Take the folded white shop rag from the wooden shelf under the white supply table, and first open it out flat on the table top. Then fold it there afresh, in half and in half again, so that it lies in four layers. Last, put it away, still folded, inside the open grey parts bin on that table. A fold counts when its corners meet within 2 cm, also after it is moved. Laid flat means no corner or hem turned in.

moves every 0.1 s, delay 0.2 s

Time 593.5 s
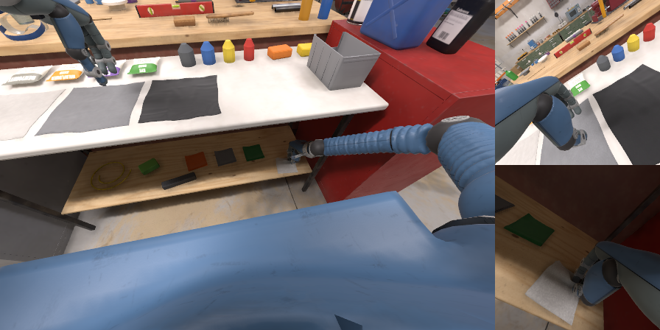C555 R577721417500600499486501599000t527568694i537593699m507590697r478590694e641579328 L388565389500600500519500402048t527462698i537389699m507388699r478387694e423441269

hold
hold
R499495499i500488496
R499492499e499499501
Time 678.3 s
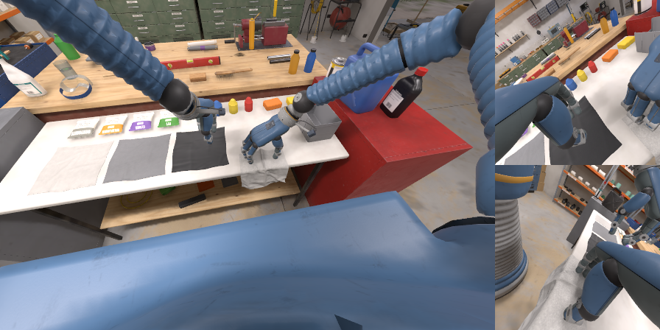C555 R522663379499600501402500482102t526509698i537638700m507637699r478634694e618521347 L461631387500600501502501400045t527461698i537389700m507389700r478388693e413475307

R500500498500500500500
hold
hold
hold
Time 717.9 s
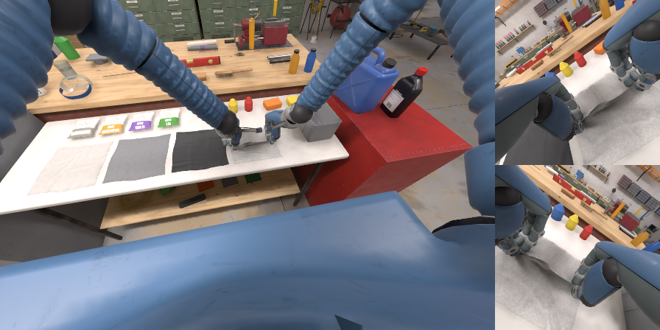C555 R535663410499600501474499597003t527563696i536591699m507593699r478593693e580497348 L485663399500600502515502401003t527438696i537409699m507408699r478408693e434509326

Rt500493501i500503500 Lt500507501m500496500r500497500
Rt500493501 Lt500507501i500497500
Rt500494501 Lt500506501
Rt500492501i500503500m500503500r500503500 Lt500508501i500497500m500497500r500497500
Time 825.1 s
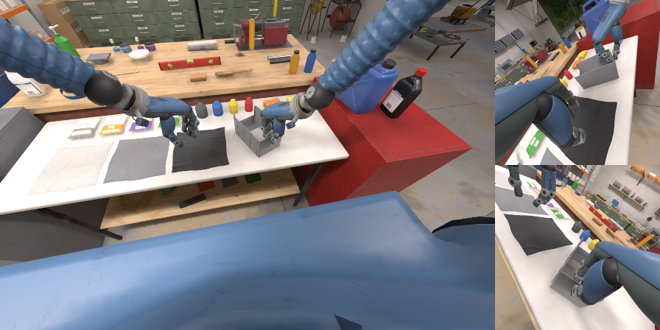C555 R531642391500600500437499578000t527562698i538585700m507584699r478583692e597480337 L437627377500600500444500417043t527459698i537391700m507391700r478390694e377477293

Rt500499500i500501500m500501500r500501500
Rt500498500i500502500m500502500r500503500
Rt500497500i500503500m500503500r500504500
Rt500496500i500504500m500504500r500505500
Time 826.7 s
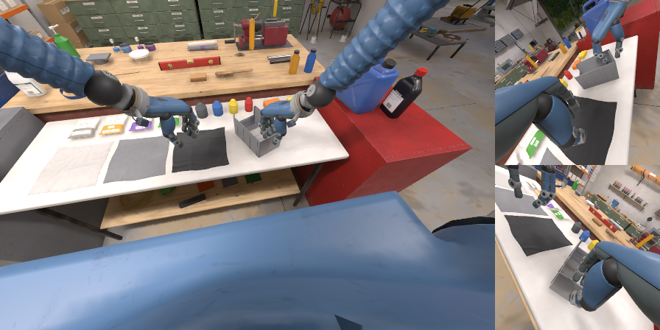C555 R531640392500600501437499578030t527547698i537603700m507603699r478604694e597479336 L437627377500600500444500417043t527459698i537391700m507391700r478390694e377477292

R500465508500502500500t500496500i500504500m500504500r500504500
R500467517500505499500t500496500i500504500m500504500r500504500
R500471526500507499500
R499476527500508499500t500497500i500503500m500503500r500503500
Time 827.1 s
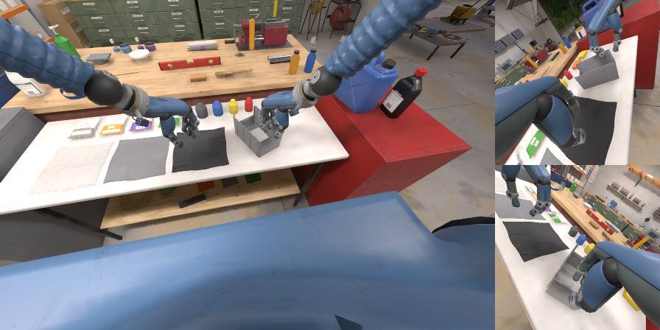C555 R531629393499600501438499579036t526544698i537606700m507606699r478607694e598471331 L437627377500600500444500417043t527459698i537391700m507391700r478390694e377477293

R499482523500507500500
R500489514
Rr500501500
R501497501
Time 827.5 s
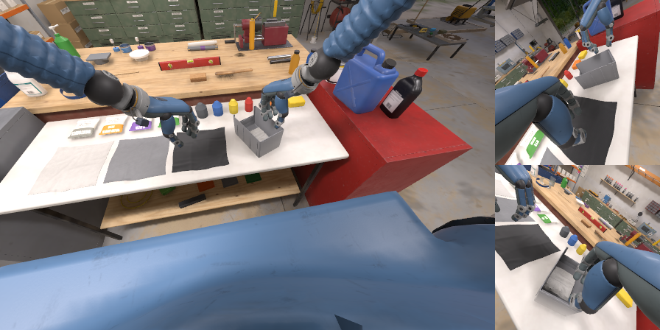C555 R531622402500600500445500583043t526540698i537609700m507610699r478610694e592466327 L437627377500600500444500417043t527459698i537391700m507391700r478390694e377477293

hold
hold
R495498506
R490497513
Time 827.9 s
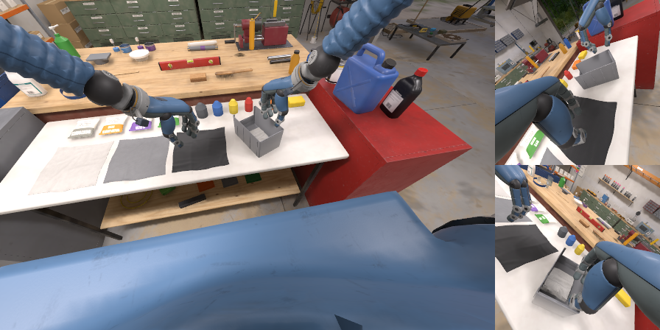C555 R531621403500600500446500584044t526540698i537610700m507610699r478611694e590465327 L437627377500600500444500417043t527459698i537391700m507391700r478390694e377477293

R482495524
R476494532
R472493537
R472492538
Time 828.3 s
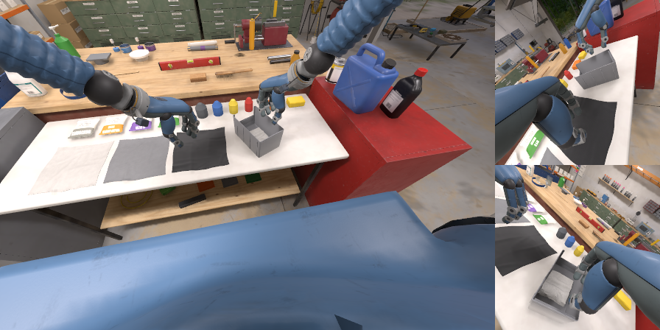C555 R527621408500600500446500584044t526540698i537610700m507610699r478611694e588466329 L437627377500600500444500417043t527459698i537391700m507391700r478390694e377477293

R476493533
R481494525
R488496514
hold
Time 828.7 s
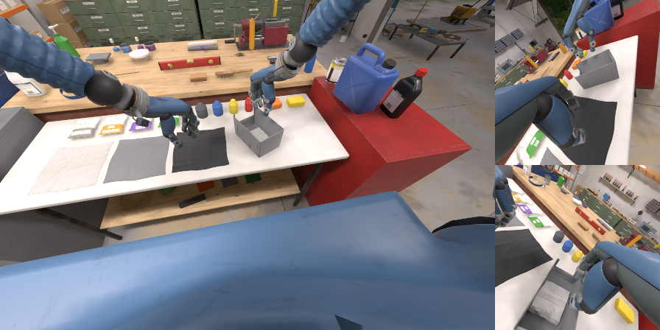C555 R519619420500600499445501584044t526540698i537610700m507610699r478611694e579470332 L437627377500600500444500417043t527459698i537391700m507391700r478390694e377477292

R499498501
hold
hold
hold
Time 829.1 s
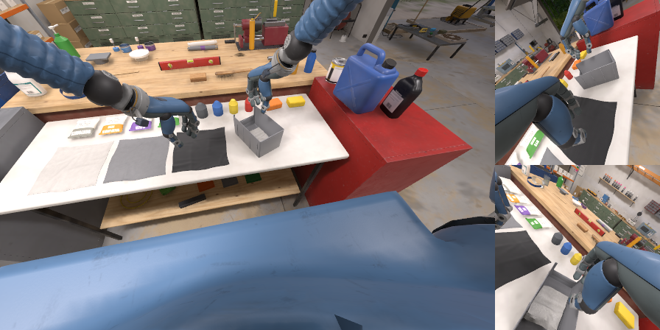C555 R517619423500600500446500584044t526540698i537610700m507610699r478611694e576471334 L437627377500600500444500417043t527459698i537391700m507391700r478390694e377477292

hold
hold
hold
hold
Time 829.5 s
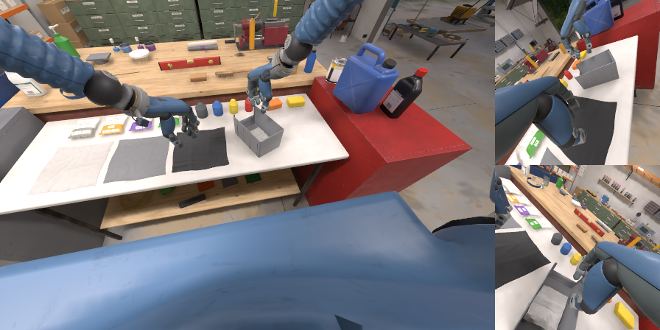C555 R517619423500600501446499584044t526540698i537610700m507610699r478611694e576471334 L437627377500600500444500417043t527459698i537391700m507391700r478390694e377477292

R511497495500502500500t500499500i500501500m500501500r500501500
R522495491500503500500t500497500i500503500m500503500r500503500
R539492485500505500500r500502500
R551489481500507500500t500496500i500503500m500503500r500503500
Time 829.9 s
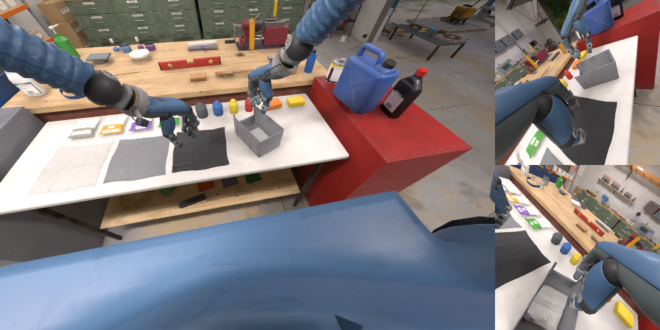C555 R518619422500600501446500584045t526540698i537610700m507610699r478612694e576471333 L437627377500600500444500417043t527459698i537391700m507391700r478390694e377477292

R559488478500508500500i500502500m500502500 L501498499
R561488477499508500500t500497500i500503500m500503500r500503500
R562489477498508500500t500497500i500503500
R562489477498508499500t500497500i500503500m500503500r500503500
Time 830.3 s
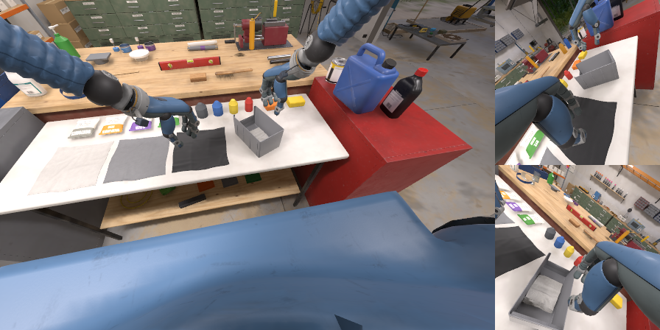C555 R534616417499600502453498588052t526536698i537614700m507614699r478615694e585466328 L437627377500600500444500417043t527459698i537391700m507391699r478390694e377477292

R562489477498509499500t501497500i500503500m500503500
R560489477499508499500t501497500i500503500m500503500r500503500
R551490480499507499500
R540492484498505499500
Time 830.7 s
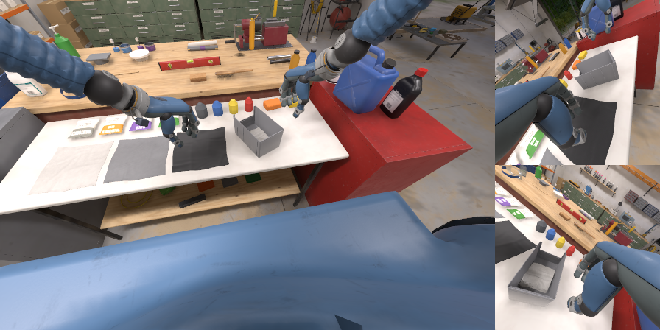C555 R554612410499600502462498592059t526532698i537618700m507618699r478618694e599461320 L437627377500600500444500417043t527459698i537391700m507391700r478390694e377477293

R524495490498503498500
R512497495
R504498498499501498500
hold
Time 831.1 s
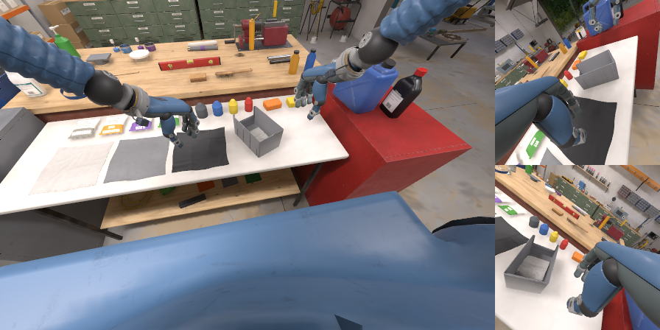C555 R566611405498600501467498594062t527531698i537619700m507619699r478620694e607458313 L437627377500600500444500417043t527459698i537391700m507391700r478390694e376477293

hold
hold
hold
hold
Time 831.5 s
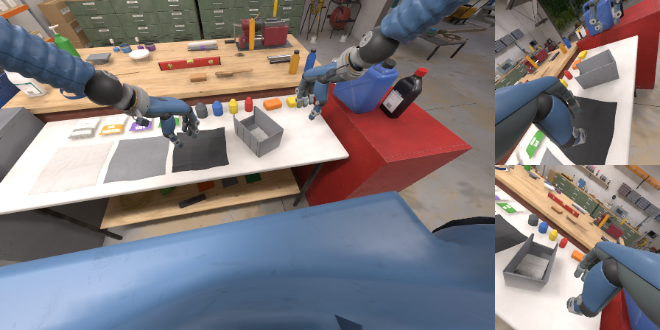C555 R567611405500600500468500595062t527531698i537619700m507619699r478620694e606457313 L437627377500600500444500417043t527459698i537391700m507391700r478390694e377477293

R498497499
hold
hold
hold
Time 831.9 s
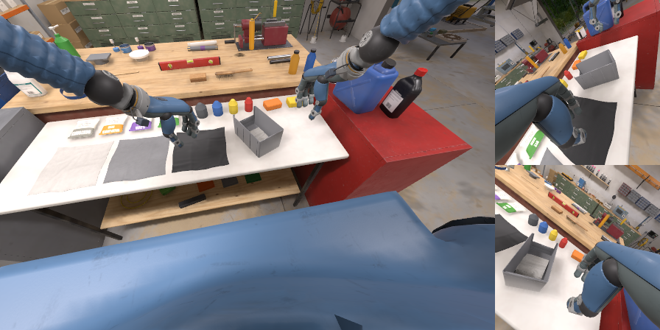C555 R567610405500600500468500595062t527531698i537619700m507619699r478620694e606457313 L437627377500600500444500417043t527459698i537391700m507391700r478390694e377477293

hold
hold
hold
hold
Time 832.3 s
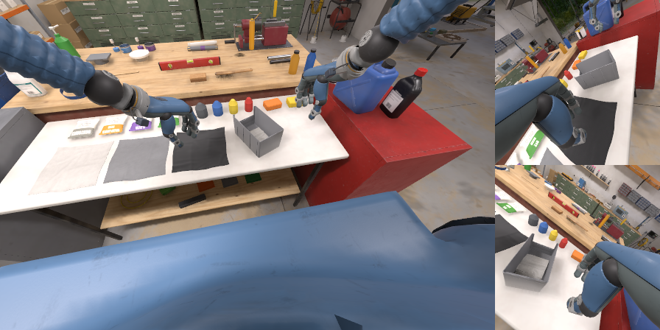C555 R567610405500600500468500595062t527531698i537619700m507619699r478620694e606457313 L437627377500600500444500417043t527459698i537391700m507391700r478390694e377477293

hold
hold
hold
hold
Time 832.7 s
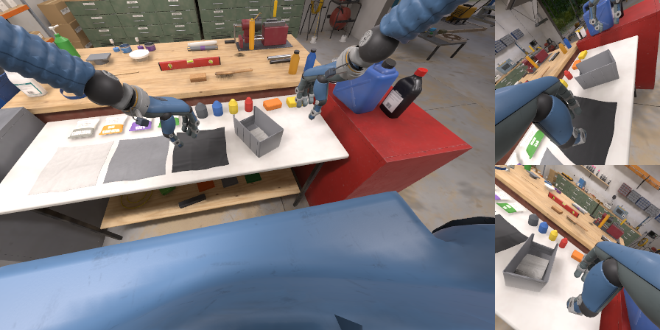C555 R567610405500600500468500595062t527531698i537619700m507619699r478620694e606457313 L437627377500600500444500417043t527459698i537391700m507391700r478390694e377477293

hold
hold
hold
hold
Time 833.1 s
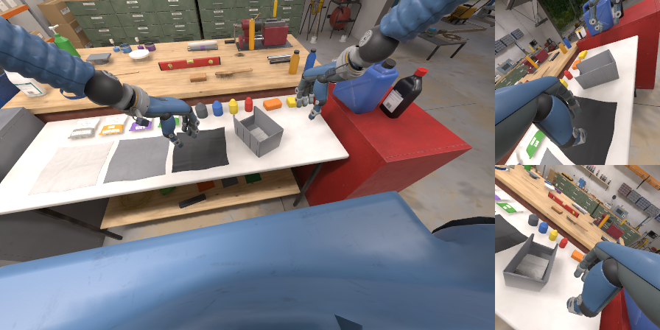C555 R567610405500600500468500595062t527531698i537619700m507619699r478620694e606457313 L437627377500600500444500417043t527459698i537391700m507391700r478390694e377477293

hold
hold
hold
hold
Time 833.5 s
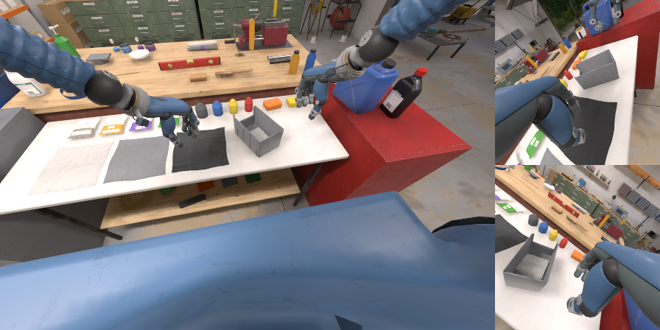C555 R567610405500600500468500595062t527531698i537619700m507619699r478620694e606457313 L437627377500600500444500417043t527459698i537391700m507391700r478390694e377477293

done
